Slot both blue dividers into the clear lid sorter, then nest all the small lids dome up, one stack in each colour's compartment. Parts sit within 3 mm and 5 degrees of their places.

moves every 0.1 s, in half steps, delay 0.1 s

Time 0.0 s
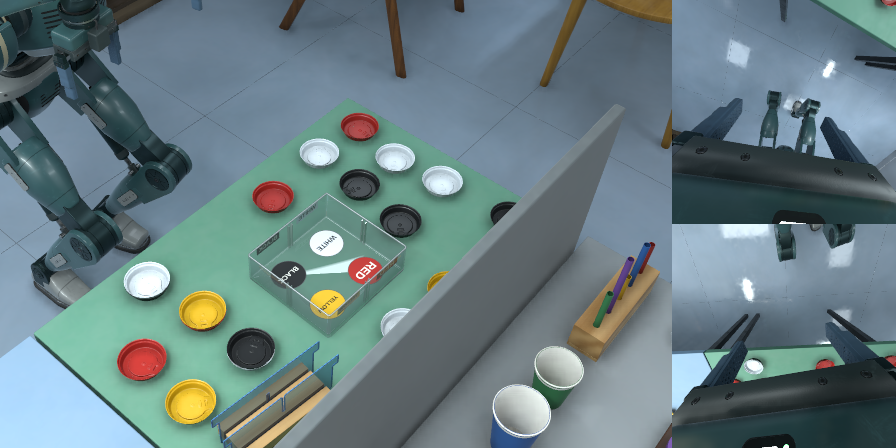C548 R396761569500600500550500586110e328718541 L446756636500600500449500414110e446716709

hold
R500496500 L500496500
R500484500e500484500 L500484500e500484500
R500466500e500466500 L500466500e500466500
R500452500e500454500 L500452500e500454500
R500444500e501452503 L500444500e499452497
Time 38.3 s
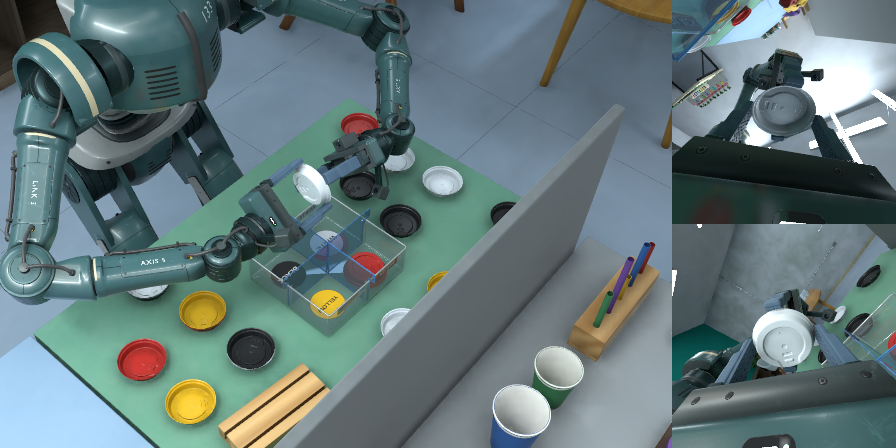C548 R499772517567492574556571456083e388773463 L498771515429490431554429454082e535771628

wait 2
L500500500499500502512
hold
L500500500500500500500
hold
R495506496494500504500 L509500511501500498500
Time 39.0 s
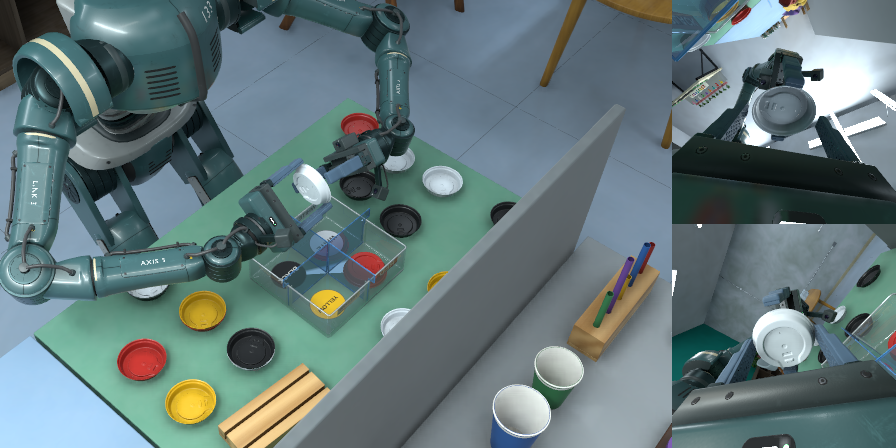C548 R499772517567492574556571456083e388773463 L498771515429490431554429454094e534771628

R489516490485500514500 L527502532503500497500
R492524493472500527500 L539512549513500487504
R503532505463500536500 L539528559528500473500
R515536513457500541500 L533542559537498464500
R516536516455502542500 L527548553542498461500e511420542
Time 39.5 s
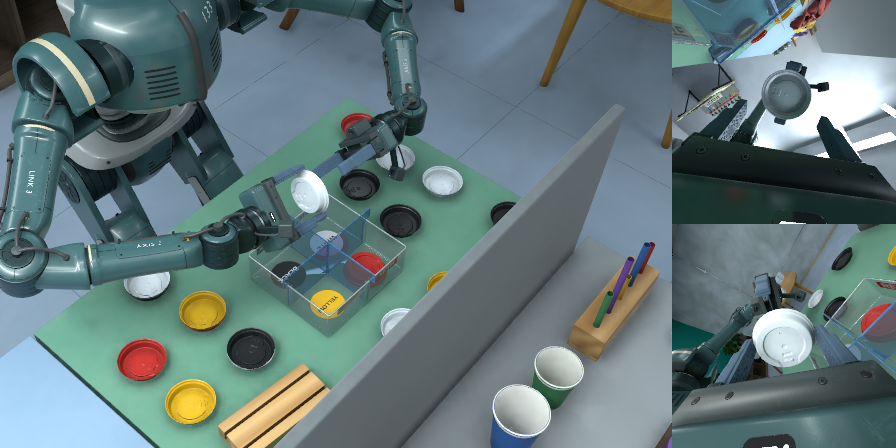C548 R498778517566521572542570441083e389760459 L506775525429509430545430445098e536764636

R516534516454502544500 L522550547542498461500
R513534513454502544500 L521548545543498459500
R513534511454502544500 L520550547543498459500
R511532510454502544500e602366555 L522546549543498459500
R511532510454502544500 L523546552543498459500
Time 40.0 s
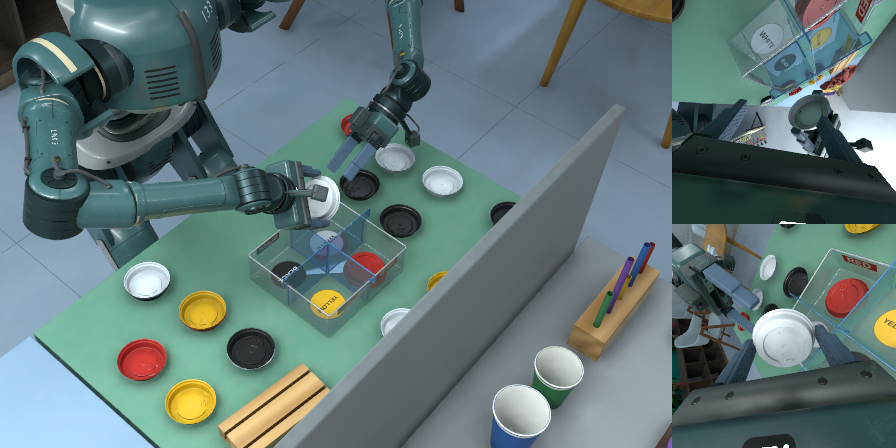C548 R502787521549570553518551416083e409727459 L511788538442557442524444421098e538747644

R510530509454502544500 L524546550541498459500
R509528511455502542500 L524546550543498459500
R508526513455502542500 L524544550543496459500
R506524513457502541500 L525540552543496459500
R506520513462502538500 L527540553543498459500e507472465
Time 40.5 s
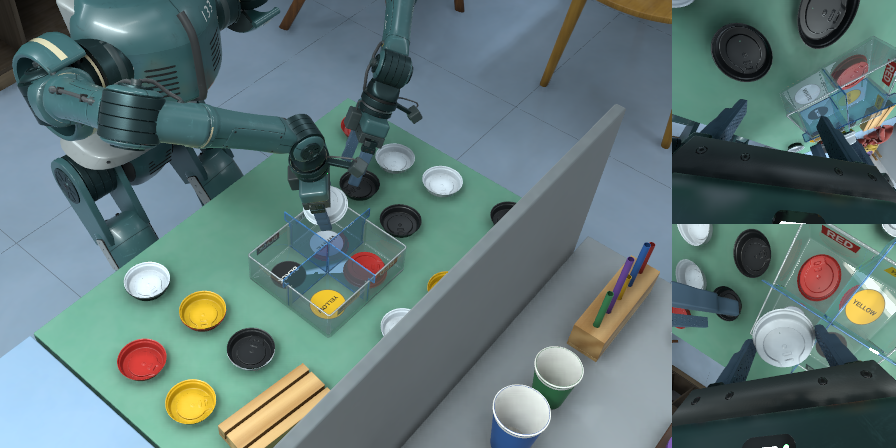C548 R504795523516597517503516401083e435705481 L517799551471591469511471405098e538738642

R504516508472502529500 L525536551540498461500
L523532545537498464500
R499502502497500503500 L516524535528498473500
hold
L501502504503500497500
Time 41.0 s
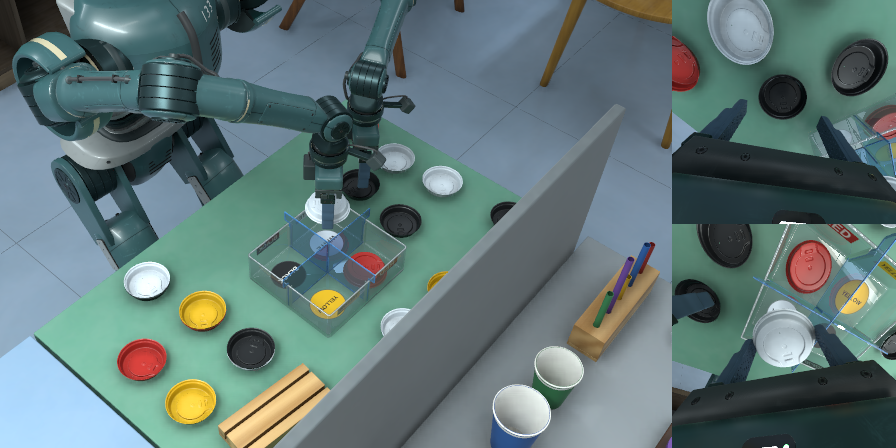C548 R505798524500600500501500400083e447704495 L523807562500600499508499400098e540733634

hold
hold
hold
R499510502 L500506500500500500497
R499524504 L500512500
R499546504500498500500 L500516500
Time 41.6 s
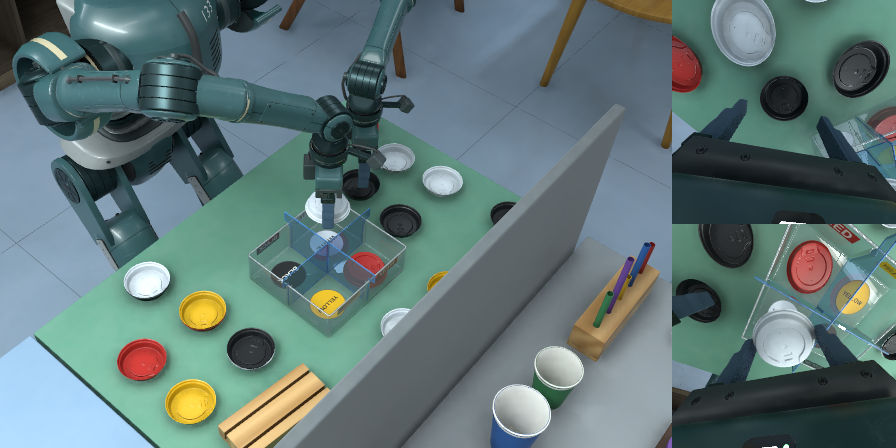C548 R505798524500600500501500400083e448705495 L523807563500600500508500400098e540733633

R502562501 L500520500
R501576498e522550497 L500532500
R501578498e520558492 L500544500
R500570500e515558488 L501546498
R500554500e510550489 L500538500
